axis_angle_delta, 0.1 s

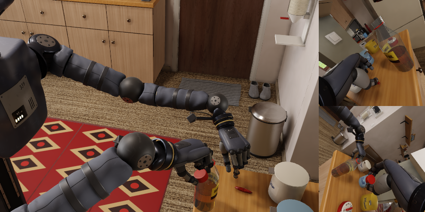R 669 -109 1146, 43 8 -90, 43 85 28, 25, tips 15 27 124, 24 65 125, 7 67 125, -10 43 56, -22 42 50. L 756 81 980, 19 -32 -93, -50 78 -37, 16, tips 15 -25 124, 15 -68 125, 6 -43 74, -10 -40 66, -21 -39 60. Camera 703 -639 1714, -20 79 -58, 97 25 0

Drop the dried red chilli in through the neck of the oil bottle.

right position: 0.0 0.0 0.0; gripper: 0.9; thumb: 0.0 1.1 -0.3; index: -0.1 -0.5 -0.1; middle: 0.0 -0.6 -0.2; ring: 0.0 0.0 0.0; little: 0.0 0.0 0.0
left position: 1.1 0.0 -0.5; rotation: 0.71 -0.62 -0.33 16.1; gripper: 1.8; thumb: 0.0 0.1 0.0; index: -0.1 -0.1 0.0; middle: 0.0 0.0 0.0; ring: 0.0 0.0 -0.1; little: 0.0 0.0 0.0
